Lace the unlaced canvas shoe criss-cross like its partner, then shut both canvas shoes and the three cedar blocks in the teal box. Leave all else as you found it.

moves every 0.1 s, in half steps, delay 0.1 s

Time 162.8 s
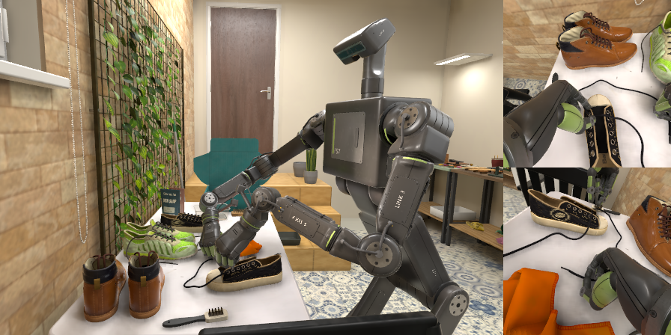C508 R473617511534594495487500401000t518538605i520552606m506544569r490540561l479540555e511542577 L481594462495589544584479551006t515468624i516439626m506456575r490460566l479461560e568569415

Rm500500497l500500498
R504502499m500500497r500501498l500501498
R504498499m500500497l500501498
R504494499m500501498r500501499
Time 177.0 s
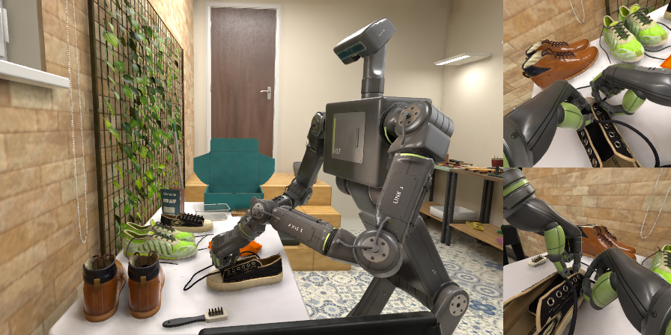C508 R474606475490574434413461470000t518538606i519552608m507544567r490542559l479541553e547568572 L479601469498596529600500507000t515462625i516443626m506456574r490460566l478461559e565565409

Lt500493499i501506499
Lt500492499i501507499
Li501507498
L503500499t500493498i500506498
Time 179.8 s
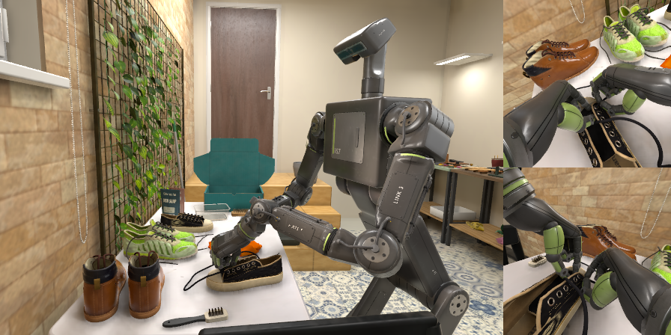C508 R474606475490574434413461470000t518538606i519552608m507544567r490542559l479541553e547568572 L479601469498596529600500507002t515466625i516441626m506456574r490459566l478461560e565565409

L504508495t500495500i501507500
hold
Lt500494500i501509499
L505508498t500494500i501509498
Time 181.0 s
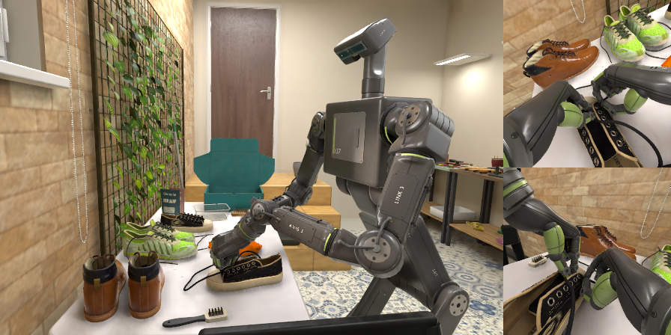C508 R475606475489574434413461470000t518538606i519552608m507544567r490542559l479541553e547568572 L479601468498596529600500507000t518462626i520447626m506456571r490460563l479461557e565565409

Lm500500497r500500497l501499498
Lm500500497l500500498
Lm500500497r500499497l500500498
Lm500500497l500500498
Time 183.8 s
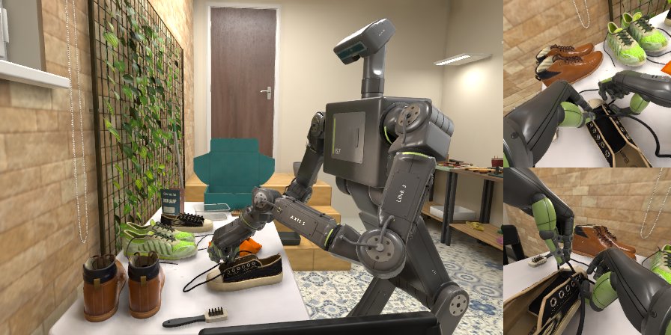C508 R474606475490574434413461470006t518532606i518562608m507543574r490540566l478539559e547568572 L480593464498596529600500507000t516462626i516447626m506455565r490458558l478459553e565564405

hold
hold
hold
hold
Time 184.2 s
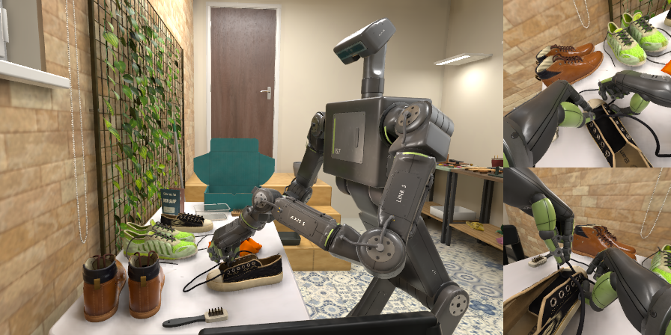C508 R474606475490574434413461470006t518532606i518562608m507543574r490540566l478539559e547568572 L480593464498596529600500507000t516462626i516447626m506455565r490458558l478459553e565564405

hold
hold
hold
hold
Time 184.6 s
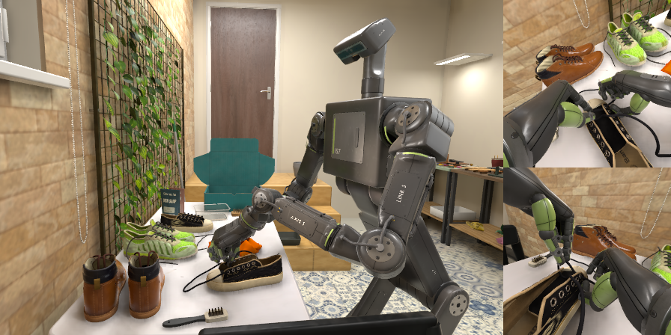C508 R474606475490574434413461470006t518532606i518562608m507543574r490540566l478539559e547568572 L480593464498596529600500507000t516462626i516447626m506455565r490458558l478459553e565564405

R503484516 L504492495500494500500
R507470530502496501500t499494500i499506500 L506488489498486499500
R523460520515476505500t499492502i499507500 L506484489497484501500
R540452501530454510500 L506484489497486501500
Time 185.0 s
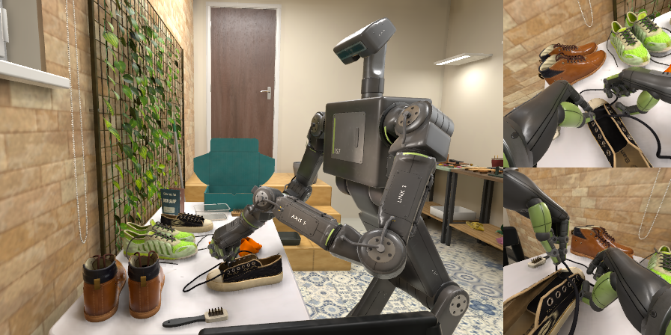C508 R475604478490575434414461469007t518531606i518563608m507543574r490540566l478539559e547566576 L481592463497596528599500512000t516462626i516447626m506455565r490458558l478459553e565564405

R555448487545436515500t500497500e379406545 L505486487498486499500
R568450479552422520500e391420511 L505486487498486499500
R582462477552414528500e409438488 L506484487496484499500
R586482483549412536500e425454472 L508486488496486499500
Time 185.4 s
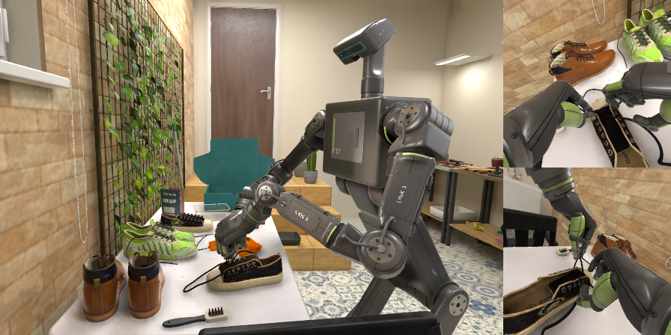C508 R486594477505591458441469426017t517524607i517569608m507543574r490540566l478539559e526550585 L481589460494596526597500523000t516462626i516447626m506455565r490458558l478459553e566565406

R585506491543414542500e442470465 L504490493498492499500
R582520496536418544500 L503496497
R566530497526434536500
R544534494518456523500 L503498499
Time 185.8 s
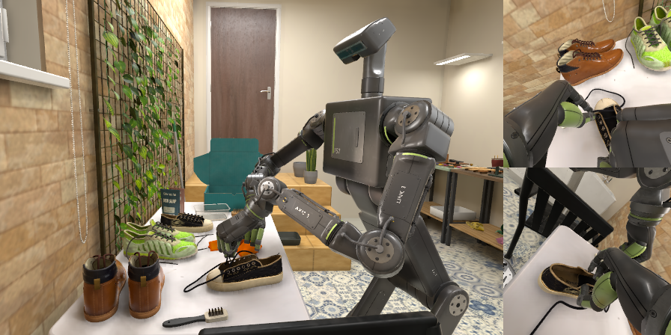C508 R503594476492599490504490401017t517525606i517569608m507543574r490540566l478539559e513543579 L482587459493597524596500529000t516462626i516447626m506455565r490458558l478459553e566565407

R523540493509478511500
R509538492
R504524495
hold
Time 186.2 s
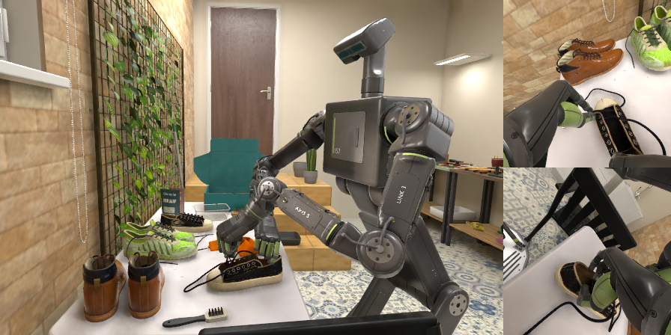C508 R508602475483598495526500403017t517524606i517569607m507543574r490540566l478539559e512545574 L482587459493597524596500529000t516462626i516447626m506455565r490458558l478459553e566565407

Ri500501501
hold
hold
hold
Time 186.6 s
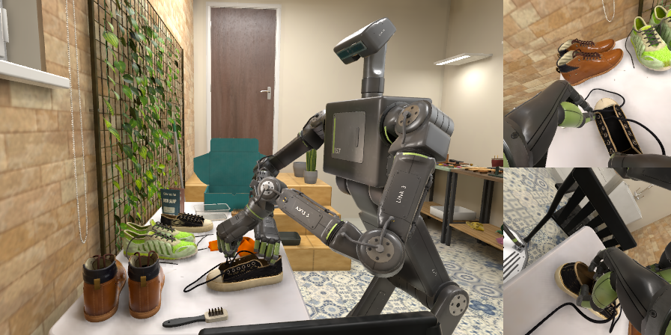C508 R508602475483598495526499403017t517524606i517569607m507543574r490540566l478539559e512545574 L482587459493597524596500529000t516462626i516447626m506455565r490458558l478459553e566565407

Rt499501501 L507474473500498500500
Ri499501502 L514450448500496500500
R503508497 L516440436498496499500t500489496i502511496
Rt499501501 L516440436498496499500i502510497
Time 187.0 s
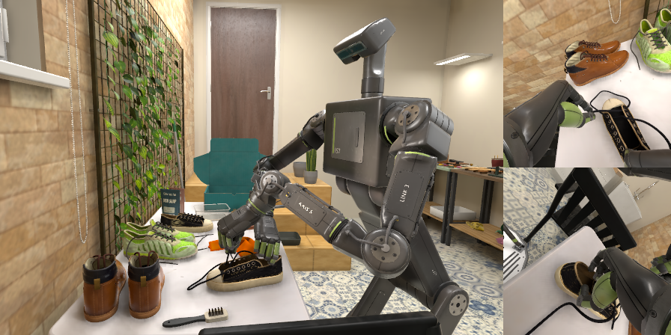C508 R508602475483598495526499403017t517524606i517569607m507543574r490540566l478539559e512545574 L483581452492597524595500531000t516462626i516447626m506455565r490458558l478459553e566563404

Rt499501501i499502502 L515440437498496499500e498476455
L517442438498496499500
L515442437498496499500t499489497
Rt499502501 L515442437498496499500
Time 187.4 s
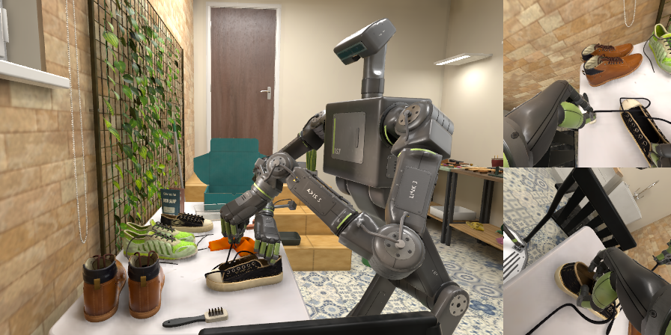C508 R508602474483598495526499403017t517524607i517569607m507543574r490540566l478539559e512546574 L486569439492597522594500534000t517462625i517447626m506455565r490458558l478459553e566559395

L515440437498496499500
Ri499503503 L517440438498496499500
L515442437498496499500
L516446442498496499500
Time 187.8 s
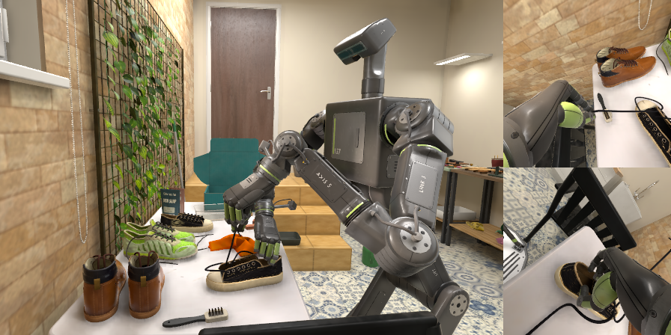C508 R508602474483598495526499403018t517523607i517568607m507543574r490540566l478539559e512546574 L489556425491598520593500537000t516462626i517447626m506455565r490458558l478459553e567553387

Rt499503500 L510466463
Ri499504502
hold
Rt499504499i499505502
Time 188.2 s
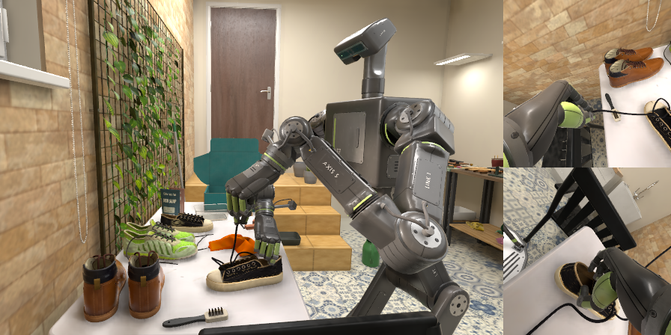C508 R508602474483598494526499403017t517523607i517568608m507543574r490540566l478539559e512546574 L490551419491598520592500538000t516462626i517447626m506455565r490458558l478459553e568549382

hold
Rt500504499
hold
Ri499504503 L501500498
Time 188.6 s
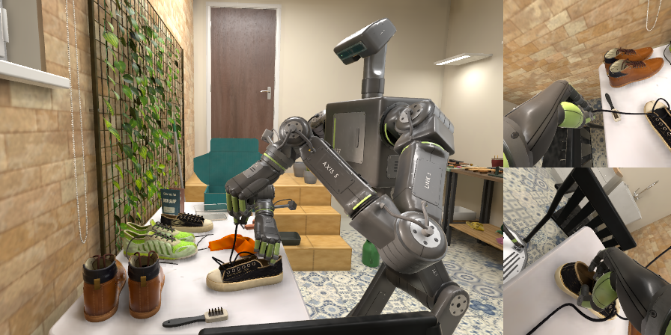C508 R508602474483598494526499403017t517524606i517570607m507543574r490540566l478539559e512546574 L490551419492598519592500538000t516462626i517447626m506455565r490458558l478459553e567549382

hold
hold
hold
hold
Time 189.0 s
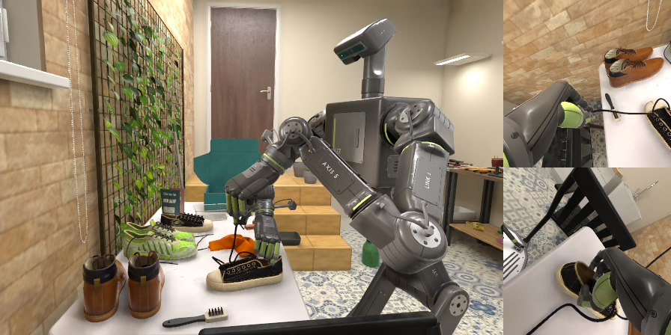C508 R508602474483598494526499403017t517524606i517570608m507543574r490540566l478539559e512546574 L490551419492598520592500538000t516462626i517447626m506455565r490458558l478459553e567549383

hold
hold
Ri499503503
hold
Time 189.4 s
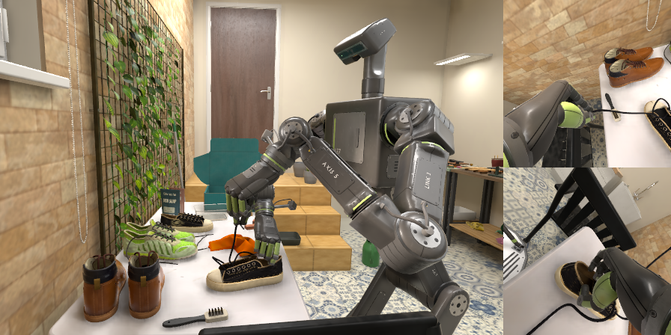C508 R508602474483598494526499403017t517524606i517570608m507543574r490540566l478539559e512546574 L490551419492598520592500538000t516462626i517447626m506455565r490458558l478459553e568549383

hold
hold
L501496496
L505486487
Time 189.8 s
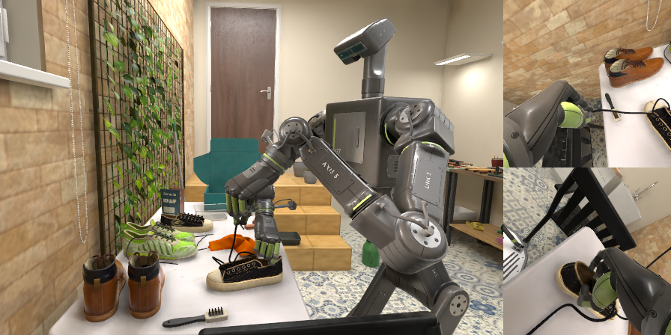C508 R508602474483598494526499403017t517524606i517570608m507543574r490540566l478539559e512546574 L490551419492598520592500538000t516462626i517447626m506455565r490458558l478459553e568549382

Rt501503501 L508476475
L508470469
L508470469
Rt501503500 L508470469
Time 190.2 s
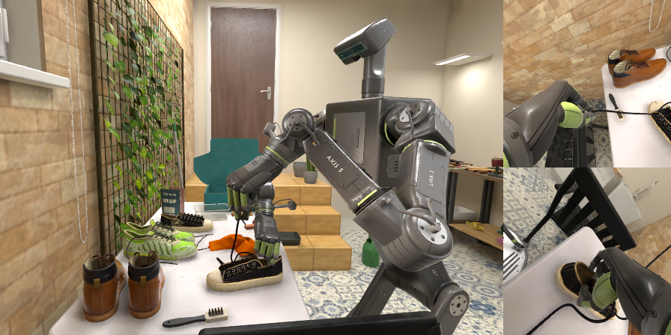C508 R508602474483598494526499403017t517524607i517569608m507543574r490540566l478539559e512546574 L491546413491598519592500538000t516462626i517447626m506455565r490458558l478459553e568547380

L510472472
L506482483
hold
hold
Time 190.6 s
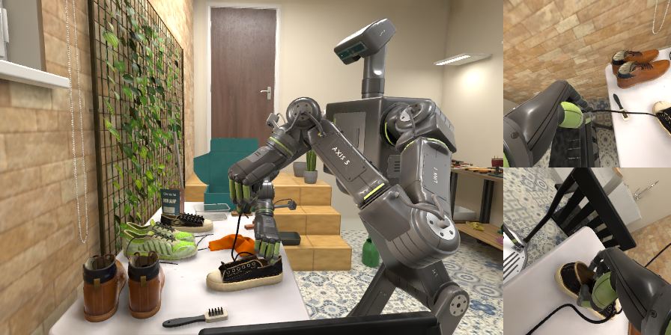C508 R508602474483598494526499403017t517524607i517569608m507543574r490540566l478539559e512546574 L492542409492598519592500538000t516462626i517447626m506455565r490458558l478459553e569544377

Rt500504499
hold
L503498499
Rt501503499
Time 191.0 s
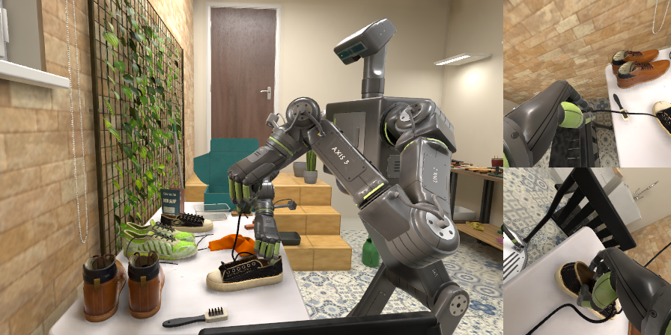C508 R508602474483598494526499403017t517524607i517570608m507543574r490540566l478539559e512546574 L492542409492598519592500538000t516462626i517447626m506455565r490458558l478459553e569544377

R502510501
hold
hold
hold
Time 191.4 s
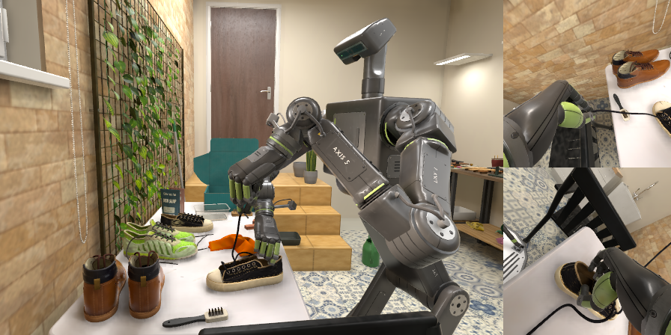C508 R508602474483598494526499403017t517524606i517570608m507543574r490540566l478539559e512546574 L492542409492598519592500538000t516462626i517447626m506455565r490458558l478459553e569544377

hold
hold
hold
Ri500504502
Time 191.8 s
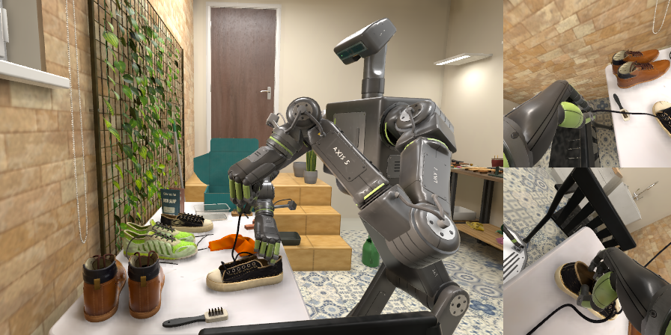C508 R508602474483598494526498403017t517524606i517570608m507543574r490540566l478539559e512546574 L492542409492598519592500538000t516462626i517447626m506455565r490458558l478459553e569544377

L501500503
L495518528498484499500
L487542563499464497500
Ri499503502 L482554583501454498500
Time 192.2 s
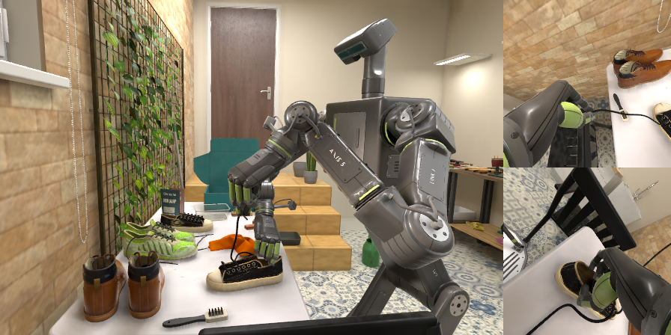C508 R508602474483598494526499403017t517525606i517570607m507543574r490540566l478539559e512546574 L491545413491598518589500546000t516462626i517447626m506455565r490458558l478459553e567545379

L481552587500454500500t499488496i501512496
L484546579497458501500t499486495i501513495m500500499r500500499l501500499e451518564
Ri499503503 L487538569499464502500t500485495i502515495r500499498e447468514
R502504501t500501500i500497502 L489538557500466500500t501484494i503516494m500500498e440426477
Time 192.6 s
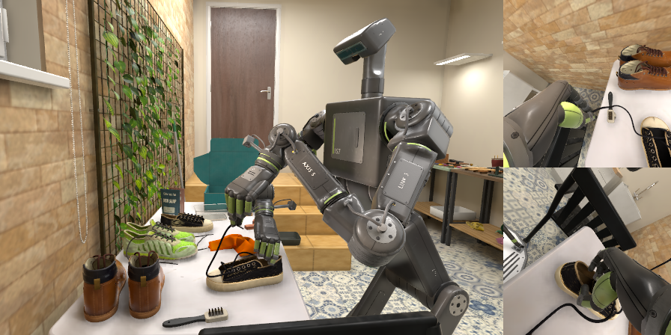C508 R508602474483598494526499403017t517525606i517570607m507543574r490540566l478539559e512546574 L487556431485598514570500572000t516461625i516447626m506455565r490458558l478459552e556551393

R501486509t499500500i500496501 L497548533500468500500t501483494i503518493l500499499e458440481
R500464519504500499500i501495500 L509558510500474500500t501482493e487480494
R502458532504492493500t500501500i500498499 L525566481500486500500t500484495i502516494e529508478
R505464546507484485500t501504499i501497498m500500499r500500499l501500499 L539568454500494500500t498488496i499512496
